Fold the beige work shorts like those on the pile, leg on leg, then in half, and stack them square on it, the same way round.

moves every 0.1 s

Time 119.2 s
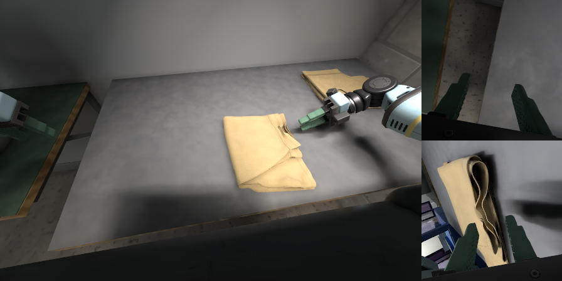C554 R579599334419557488556582509036e633554266 L392572303495597525599501515055e358525221 E491554

R507489496501501492500
R507484494502501488500
R509480492502500486500
R510478492502500485500
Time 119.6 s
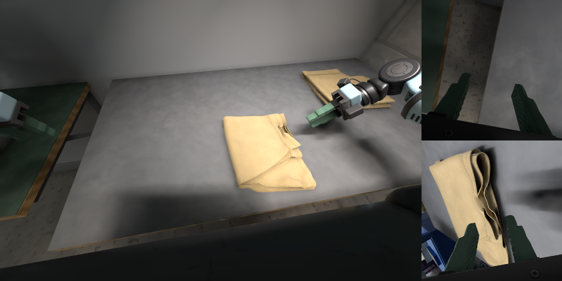C554 R583591332430571490570571510036e636548262 L392572303495597525599501515055e358525222 E491554

R510480492502500486504
R508482493502500488500
R506486495501500490500
R503492497500500494500
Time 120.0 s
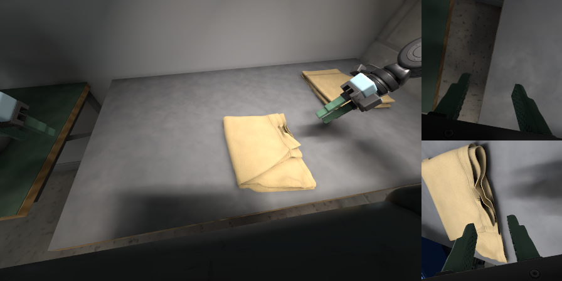C554 R586584329443582492581557512040e638544259 L392572303495597525599501515055e358525222 E491554

R501497499
hold
hold
hold
hold
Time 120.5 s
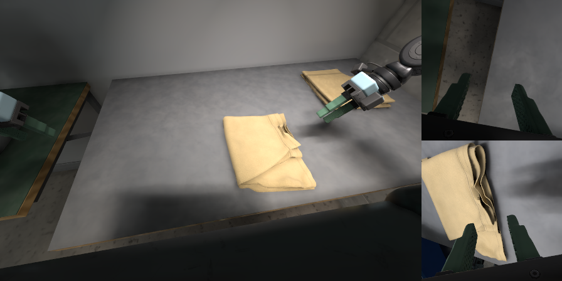C554 R586584329444582492581557512040e638544259 L392572303495597525599501515055e358525222 E491554

R495501501501499499494
R491501501501499497485
R488500502501499496500
R487500502501500495491
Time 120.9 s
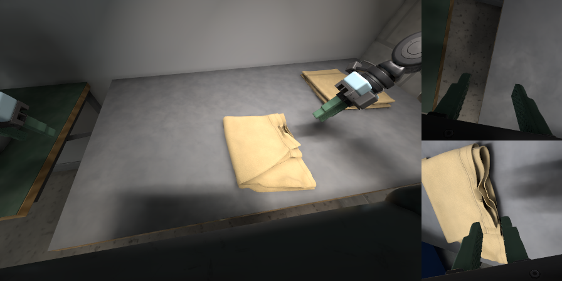C554 R582584330447585493584553513019e637544261 L392572303495597525599501515055e358525222 E491554

R486501502500500495500e496497508
R485502502500500494493
R484502502501500493500
R483504502502500492491
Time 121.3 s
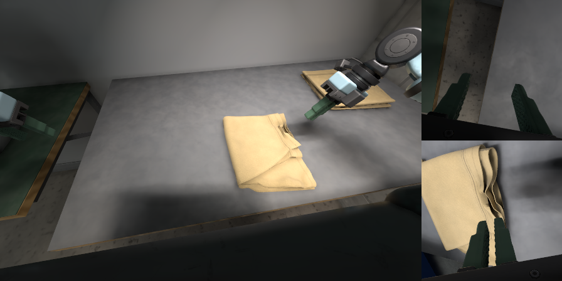C554 R575585331456590493588544514002e635543265 L392572303495597525599501515055e358525221 E491554

R483504502502500492500
R482504501501500492500
R482505501501500490500
R481507501501500489500
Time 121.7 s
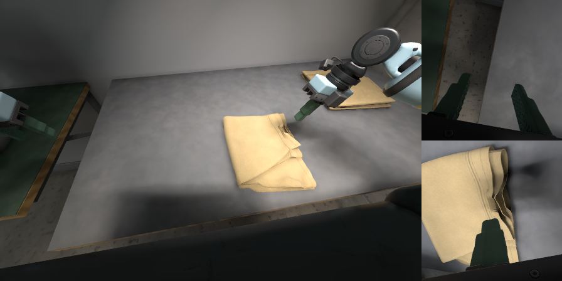C554 R568587331469595496594531515000e631544271 L392572303495597525599501515055e358525222 E491554

R479508501502500489500
R478511501502500489500
R480513500502500488500
R483514500502500488500
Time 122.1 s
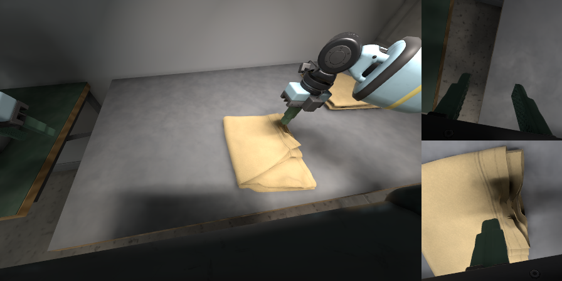C554 R559592331486599498598514515000e624545279 L392572303495597525599501515055e358525221 E491554

R487515501501500490500
R492516501501500492500
R498518501501500494500
R502519501501500495500
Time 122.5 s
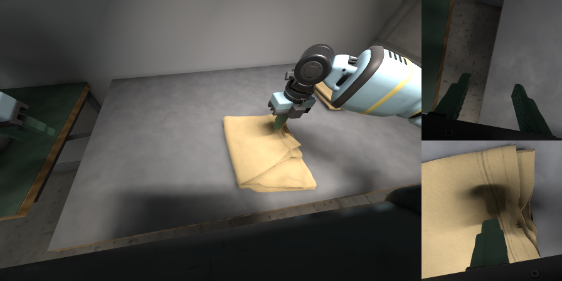C554 R556599332497600500599503515000e619547284 L392572303495597525599501515055e358525221 E491554

R505516501e500500500
R508511501500500498500e502500498
R513506502e506499495
R515505502e508499493
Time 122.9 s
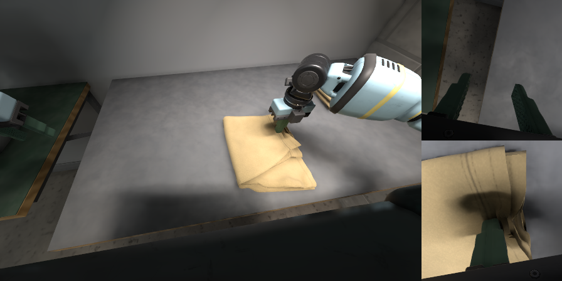C554 R560603333500600500599500515000e620547284 L392572303495597525599501515055e358525221 E491554

R515502503e508501492
R514501503e507500493
R512501502500500500500
R509500501
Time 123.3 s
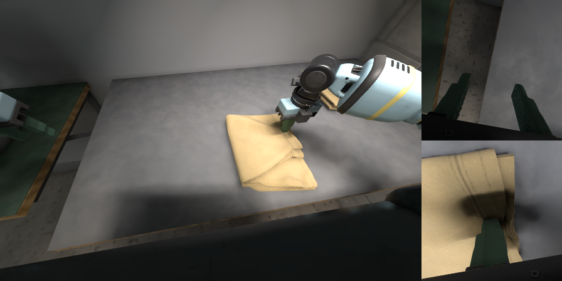C554 R566604334500600500599500515000e622548281 L392572303496597525599501515055e358525221 E491554

R506500501
hold
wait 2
R500501500
R500502500
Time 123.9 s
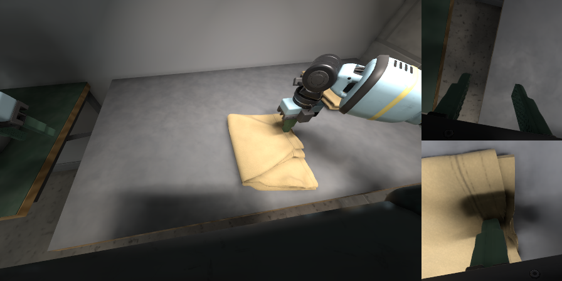C554 R567604334500600500599500515000e623548280 L392572303495597525599501515055e358525221 E491554

R500503500
R501503500
R501504500
R501504500
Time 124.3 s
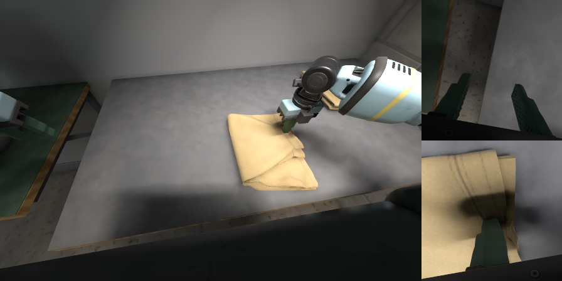C554 R567605334500600500599500515000e623548280 L392572303495597525599501515055e358525222 E491554

R501504500
R501504500
R501505500
R501505500
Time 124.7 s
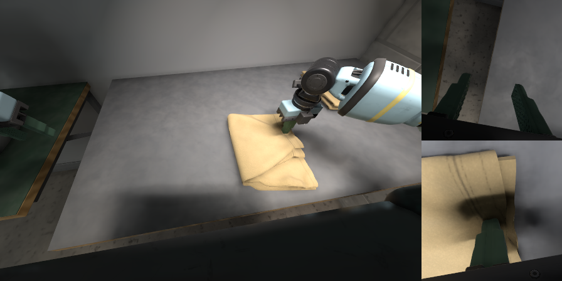C554 R567606334500600500599500515000e623548280 L392572303496597525599501515055e358525222 E491554

R501506500
R500500500
hold
hold
